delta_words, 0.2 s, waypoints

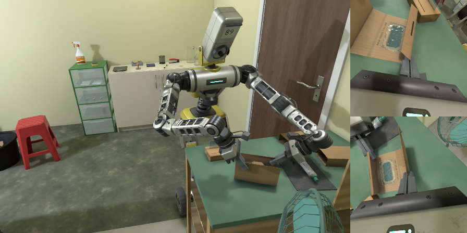R 247 559 684, 56 82 -12, -30 6 -95, 1. L 405 619 787, -71 67 22, 30 1 95, 1. Base. Camera 638, -2 44 90, 100 4 0

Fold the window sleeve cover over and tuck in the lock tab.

R left 1 near 1 close 1 L left 1 down 3 near 1 tipaway 0 close 1 B500500500
